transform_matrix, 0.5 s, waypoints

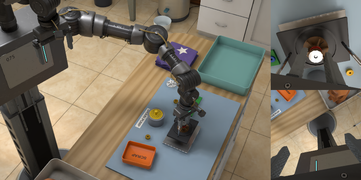R 314 38 1473, 0 0 -100, 0 -100 0, 110. L 591 472 958, 0 0 -100, -13 -99 0, 33. Base. Camera 1213 -418 2281, -51 47 -72, 69 73 -1
right matrix: 1.000 0.000 -0.001 0.314 0.000 -1.000 0.000 0.038 -0.001 0.000 -1.000 1.473; gripper: 0.110
left matrix: 0.991 -0.132 -0.001 0.591 -0.132 -0.991 -0.002 0.472 0.000 0.002 -1.000 0.958; gripper: 0.033
base: 0.000 0.000 0.000

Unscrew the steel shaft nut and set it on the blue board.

right matrix: 1.000 0.000 -0.002 0.314 0.000 -1.000 0.000 0.038 -0.002 0.000 -1.000 1.473
left matrix: 0.299 -0.954 0.003 0.592 -0.954 -0.299 -0.002 0.472 0.003 -0.002 -1.000 0.958
